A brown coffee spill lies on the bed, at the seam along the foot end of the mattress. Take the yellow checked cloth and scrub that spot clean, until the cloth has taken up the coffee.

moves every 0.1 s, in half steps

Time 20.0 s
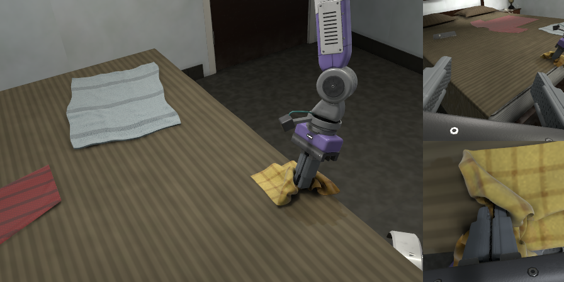C535 R533660432468593481450501587006e558536468 L647590323403507522523525594094e724523345

hold
hold
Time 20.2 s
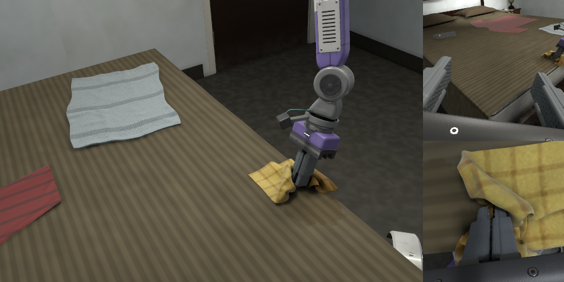C535 R533660433469593481450501587006e559535469 L647590323403507522523525594094e724523345

hold
R495502508
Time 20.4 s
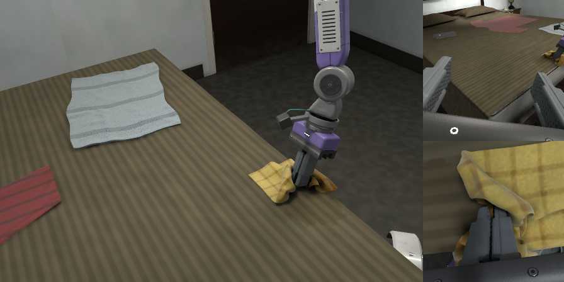C535 R533660433468593481450501587006e559535469 L647590323403507522523525594094e724523345

R492482510501504502500
R485458509499508503500
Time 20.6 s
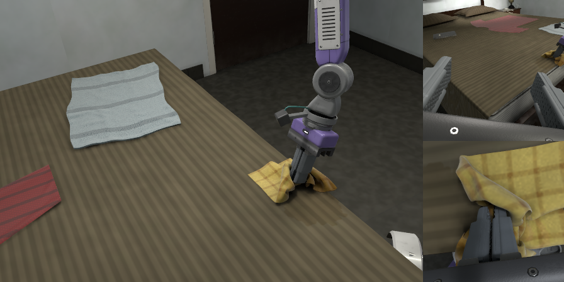C535 R532658434467593482452500588006e560534469 L647590323403507522523525594094e724523345

R464436515499510503500
R442430519500512504500
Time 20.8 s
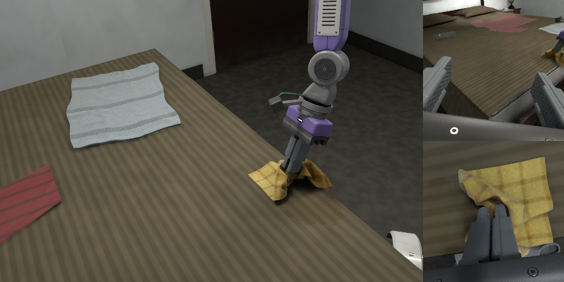C535 R527650436465592483455500590006e563527467 L647590323403507522523525594094e724523345

R422440526500514504500
R412452528499514503500
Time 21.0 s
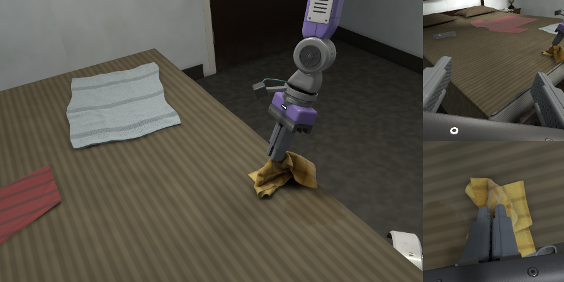C535 R518644439463592485460499592006e565522463 L647590323403507522523525594094e724523345

R406464530498514504500
R404474531499514506500
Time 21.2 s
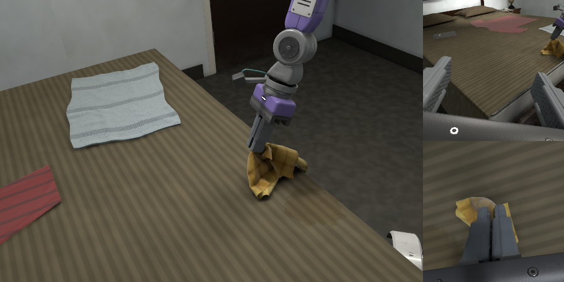C535 R508640442461591486465500594006e565521461 L647590323403507522523525594094e724523345

R402482532499514506500
R402488532500514504500
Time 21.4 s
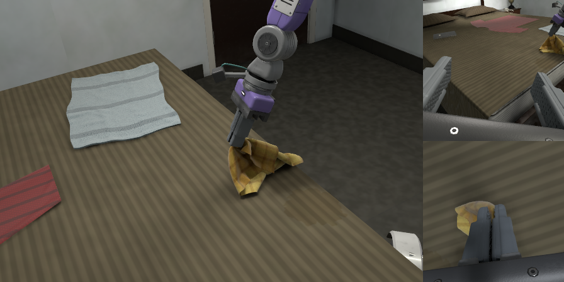C535 R497639446459590488471500596006e563522458 L647590323403507522523525594094e724523345

R402496532500514504500
R399502531499514506500
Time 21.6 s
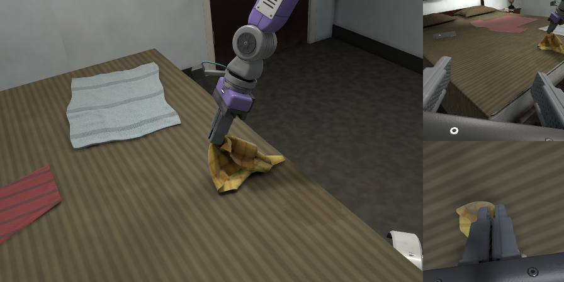C535 R486638449457590490476499597006e559526455 L647590323403507522523525594094e724523345

R402512535499514506500
R405520532500514504500
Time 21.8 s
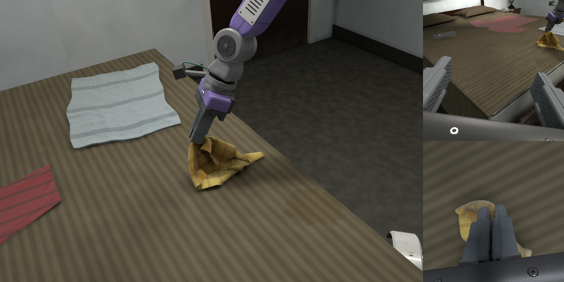C535 R475640453455589492481500598006e554532453 L647590323403507522523525594094e724523345

R408530530501514506500e457576487
R412542528500514507500e458590493
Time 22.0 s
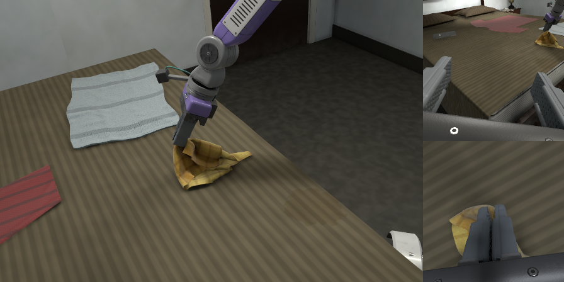C535 R465644456453588494486499599006e549540451 L647590323403507522523525594094e724523345

R423560528499514506500e463602492
R440572520499514506500e470604490
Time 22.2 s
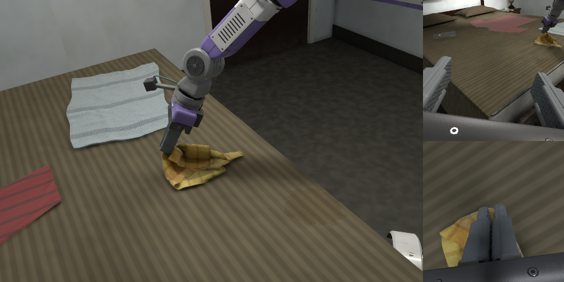C535 R457651458452587496491500600006e545551449 L647590323403507522523525594094e724523345

R466560514500512504500e483576496
R488540507e494542499
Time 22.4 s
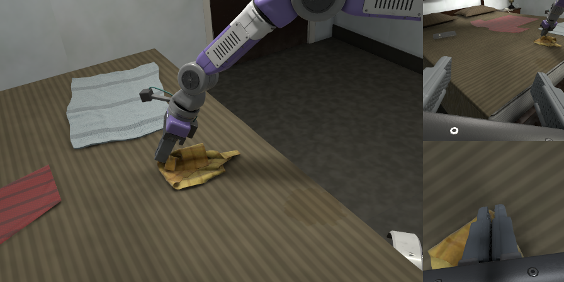C535 R454656459450587498494499600006e543560449 L647590323403507522523525594094e724523345

R499518506
R501508502501502502500
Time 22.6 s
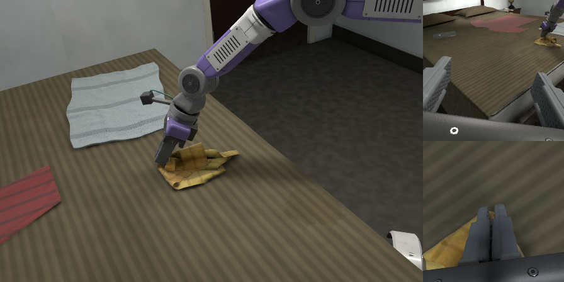C535 R454658460450587498495499600006e542562449 L647590323403507522523525594094e724523345

hold
hold
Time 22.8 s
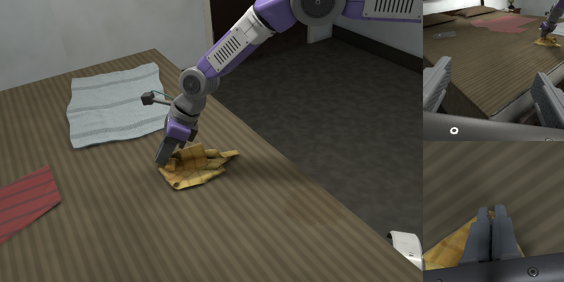C535 R454658460450586499495499600006e542562448 L647590323403507522523525594094e724523345

R500498500500500500531
R500498500500500500540
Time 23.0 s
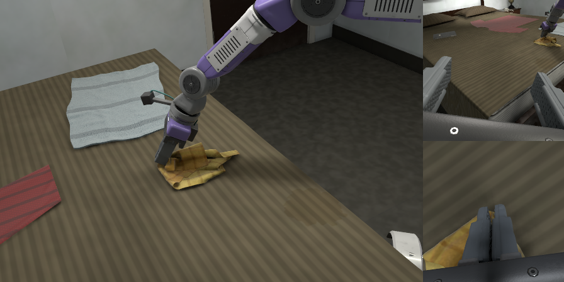C535 R454658460450586499495499600006e542562448 L647590323403507522523525594094e724523345

R500496500500500500540
R500492500500500500540
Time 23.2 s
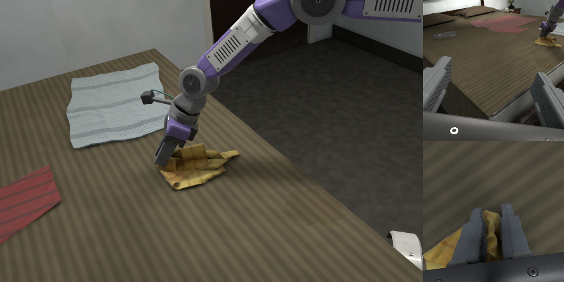C535 R454657460450586499495499600028e542562448 L647590323403507522523525594094e724523345

R500480500500500500540
R503464501500500500540
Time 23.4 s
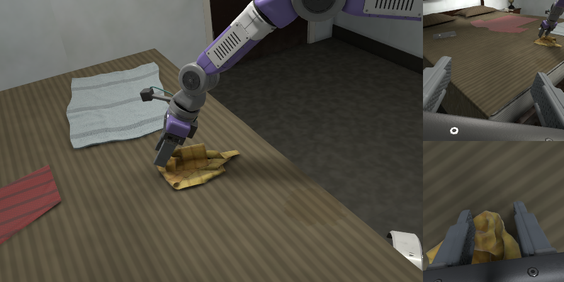C535 R454654460450586499495499600046e542560448 L647590323403507522523525594094e724523345

R506440501500500500532
R507422500500500500539
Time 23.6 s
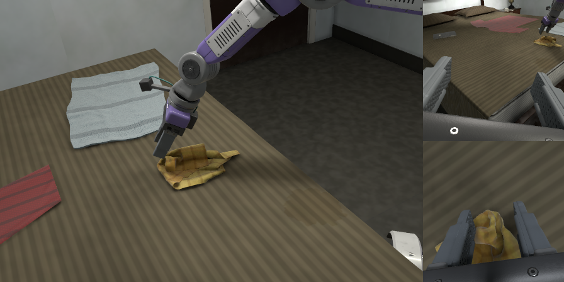C535 R455647460449586499495499600052e543555448 L647590323403507522523525594094e724523345

R512414500
R519416500499500498532
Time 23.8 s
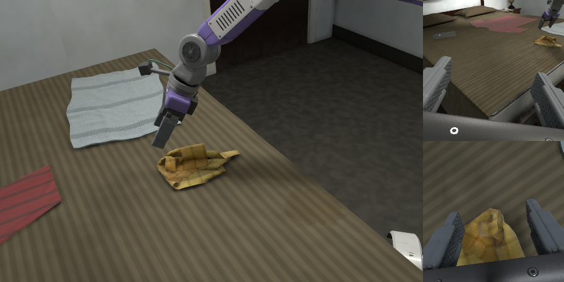C535 R456637460449586499495499600081e546547447 L647590323403507522523525594094e724523345

R522418501
R522420501500500500506
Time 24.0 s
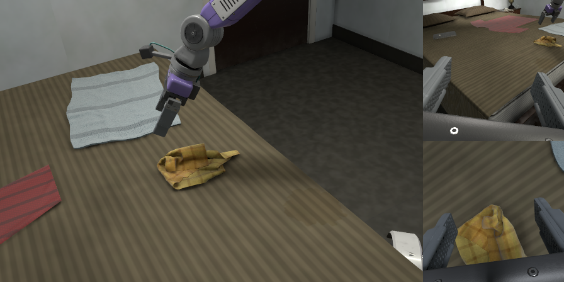C535 R459628460450586498495499600094e549539447 L647590323403507522523525594094e724523345

R519436500
R514454501
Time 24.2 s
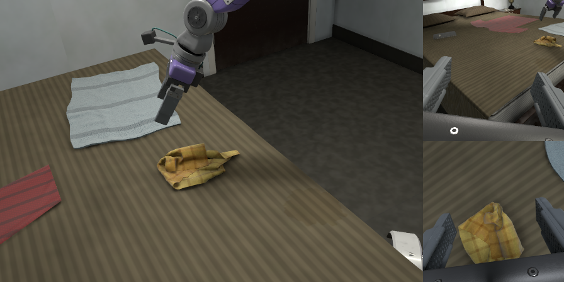C535 R461622460449586499496499600094e552532446 L647590323403507522523525594094e724523345

R510478501
hold
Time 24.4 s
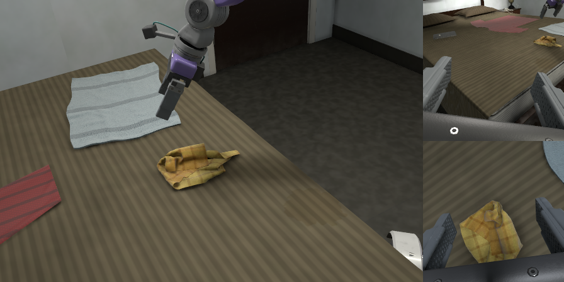C535 R462620460450586499495499600094e553530446 L647590323403507522523525594094e724523345

hold
hold
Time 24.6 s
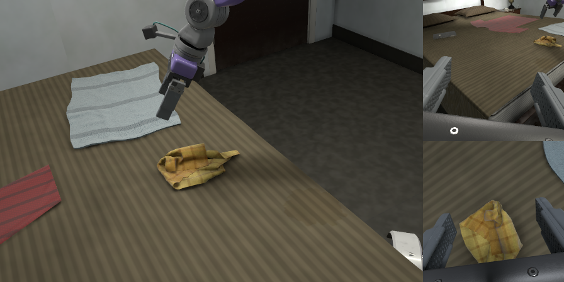C535 R462620460450586498495499600094e553530446 L647590323403507522523525594094e724523345

hold
hold
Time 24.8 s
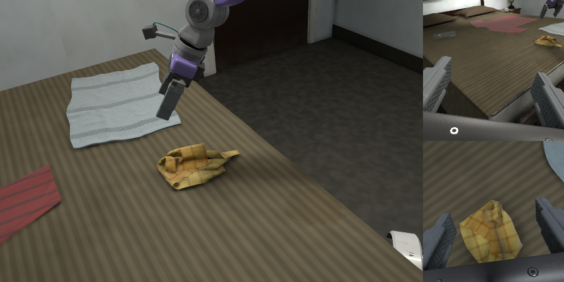C535 R462620460450586498495499600094e553530446 L647590323403507522523525594094e724523345

hold
hold
